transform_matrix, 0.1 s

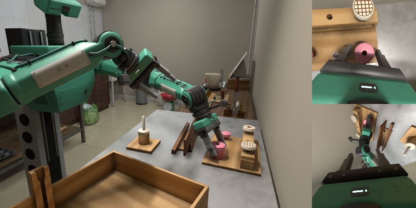R 643 -231 1082, 60 54 -59, -70 0 -71, 70. L 828 -138 845, 48 -19 -86, -37 -93 0, 76. Base. Camera 814 -876 1206, -28 92 -26, 96 29 0
right matrix: 0.382 -0.703 0.600 0.643 -0.842 0.003 0.540 -0.231 -0.381 -0.711 -0.590 1.082; gripper: 0.070
left matrix: 0.794 -0.374 0.479 0.828 -0.322 -0.927 -0.190 -0.138 0.516 -0.004 -0.857 0.845; gripper: 0.076
base: 0.000 0.000 0.000

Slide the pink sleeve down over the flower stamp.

right matrix: 0.382 -0.703 0.600 0.643 -0.842 0.003 0.540 -0.232 -0.381 -0.711 -0.591 1.082
left matrix: 0.794 -0.374 0.479 0.827 -0.322 -0.927 -0.190 -0.137 0.515 -0.004 -0.857 0.845; gripper: 0.049
